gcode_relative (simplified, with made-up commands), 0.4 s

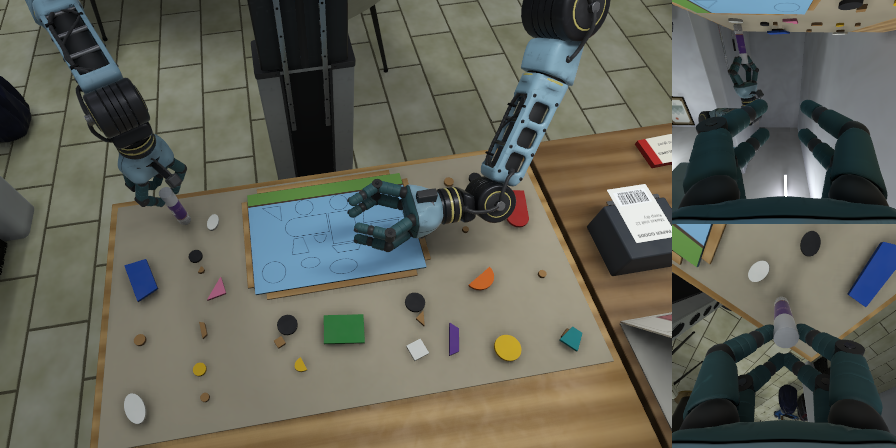R 183 -302 101, -7 -6 -100, 64 -77 0, 16, tips 19 -14 129, 19 18 131, -19 4 130, -19 -4 130. L 337 37 142, 0 -100 0, 100 0 0, 33, tips 19 25 131, 19 -25 131, -19 -25 131, -19 25 131. Base. Camera 723 -53 805, -50 7 -86, 17 99 -2

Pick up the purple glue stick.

T1 G91 G1 X0.8 Y0.3 Z12.9 A0.0 B0.0 C0.0 S1.2
T1 M100 (index) 0.0 0.1 -1.0
T2 G91 G1 X0.0 Y0.0 Z0.0 A0.0 B0.0 C0.0 S33.0
